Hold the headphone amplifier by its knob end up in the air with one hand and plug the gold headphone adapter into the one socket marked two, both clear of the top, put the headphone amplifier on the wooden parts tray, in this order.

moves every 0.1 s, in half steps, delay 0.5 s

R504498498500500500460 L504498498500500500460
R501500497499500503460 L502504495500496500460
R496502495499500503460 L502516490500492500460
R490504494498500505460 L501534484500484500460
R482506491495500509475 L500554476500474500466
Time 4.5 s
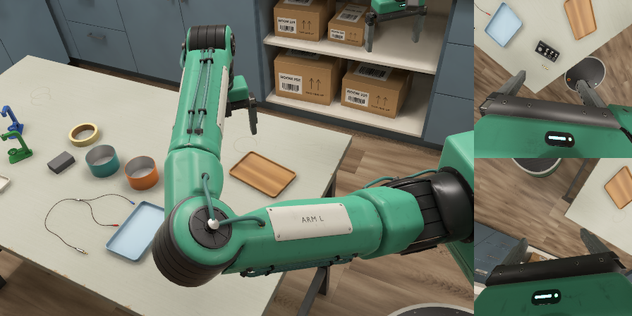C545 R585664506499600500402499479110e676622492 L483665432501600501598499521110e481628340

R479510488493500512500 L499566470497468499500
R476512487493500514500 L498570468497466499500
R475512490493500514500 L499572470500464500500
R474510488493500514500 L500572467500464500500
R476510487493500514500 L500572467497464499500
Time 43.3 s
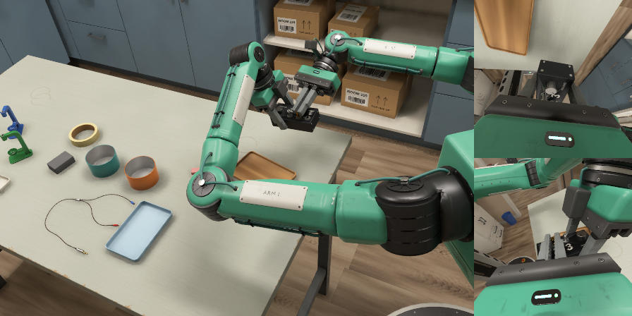C545 R525699491443539428425511565008e642682493 L521711498547588491546485587058e475692417

R510494506
R517486516
R529474533
R537466540
R535468537
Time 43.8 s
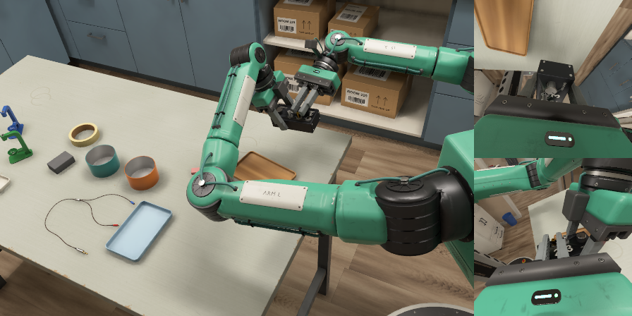C545 R525699491443539428425511565015e642682493 L521712498546588491546485587058e475692417

R525476526
R512486512
hold
hold
hold
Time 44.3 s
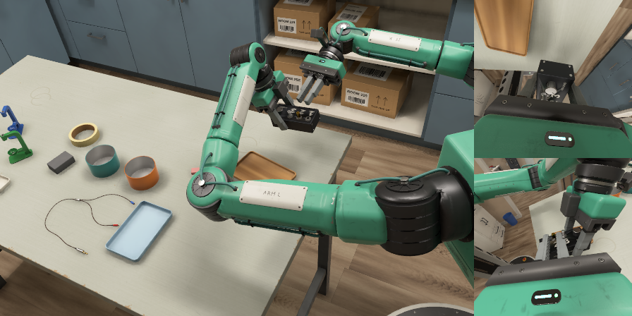C545 R530694498443538428425511565015e644679495 L521712499546588491546484587058e475692417

R511496499 L491504491499502503500
R520494504 L478514482498506505500
R531492510 L461528470497510508500
R540488514 L446538461495512513500
R544486519 L437544457494514516500
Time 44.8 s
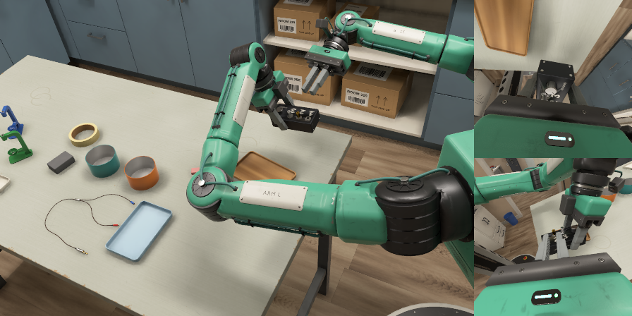C545 R533691502443539428425511565015e645677495 L521712498546588491546484587058e475692417

R547486520 L434548454496516515500
R546488518 L439548456495514513500
R543488515 L447546463495512513500
R535490512 L464546475497508508500
R524494509 L482542486498504505500
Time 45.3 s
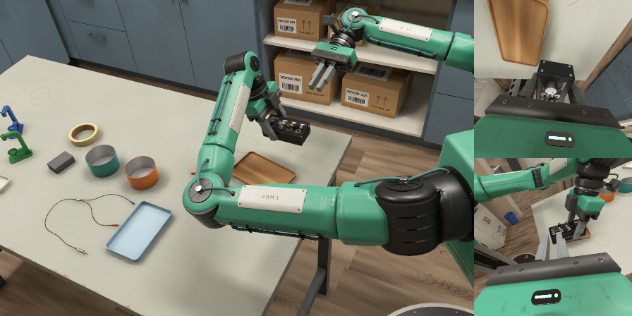C545 R539690504443539428425511565015e651678497 L512719493539591487553490584058e472692411

L494536492499502503500
L500530496
L501520497
L502512499
L504506500
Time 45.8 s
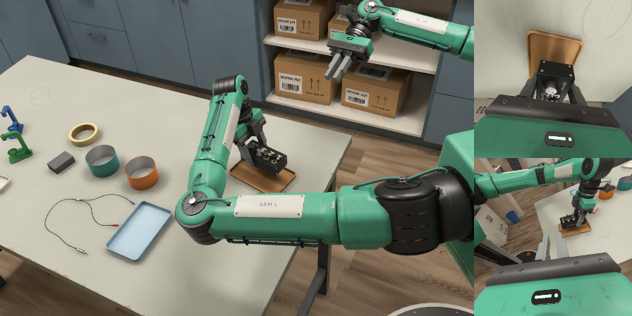C545 R550687509442539428425511566015e660677500 L497733483526594480563499577058e470693402

L504502498
hold
R504498498 L502500499
hold
hold
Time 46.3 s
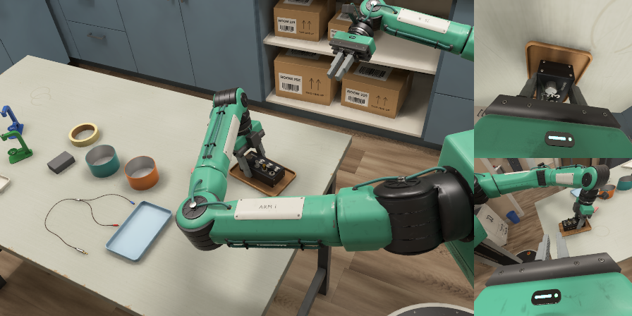C545 R551687510443539428425511565015e661677501 L495742482525595479564500577058e470695401

L502502499500500500510
L502502499500500500508
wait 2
L503494496
L503490496
L502482499
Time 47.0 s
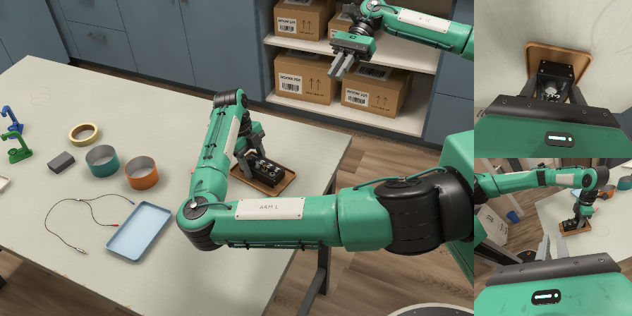C545 R551687510443539428425511565015e661677501 L496742482525595480564499577066e470695401

L502464499e498484510
L502446499500500500514
L500428500
L501416502e497466517
L497410504e495450518
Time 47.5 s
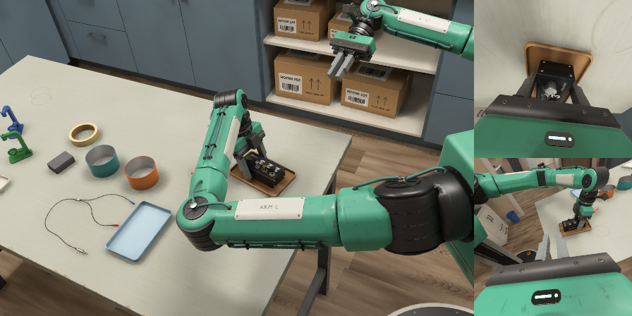C545 R551687510443539428425511565015e661677501 L496742482525595480564500577066e470695401

L495414504e496444520
L495432504e497450512
L497450504e500464513
L500472500e501480511
Re493492499 Le501496506
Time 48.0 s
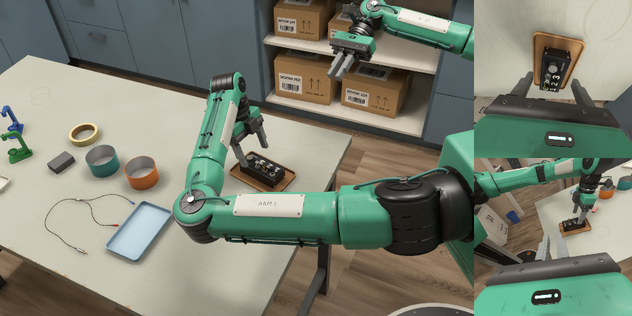C545 R551687510443539428425511565015e661677501 L495726483525595480564500577080e469688402

hold
hold
hold
L502496499
hold
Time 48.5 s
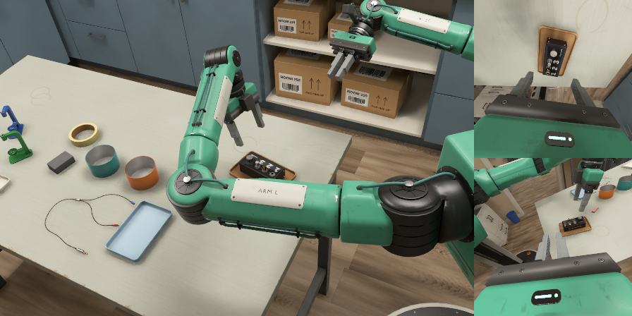C545 R551687510443539428425511565015e661677501 L494710484525595479564500577080e468677404

hold
hold
hold
hold
hold
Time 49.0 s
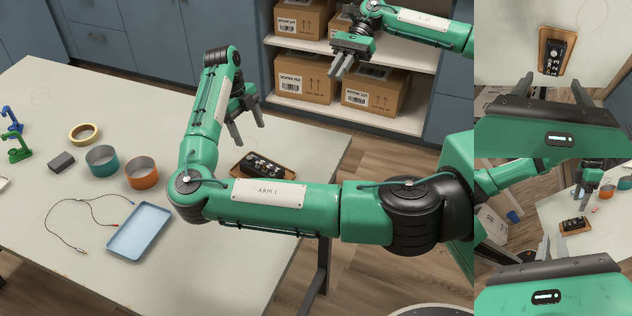C545 R551687510443539428425511565015e661676501 L494710484525595479564500577080e468677404

hold
hold
hold
hold
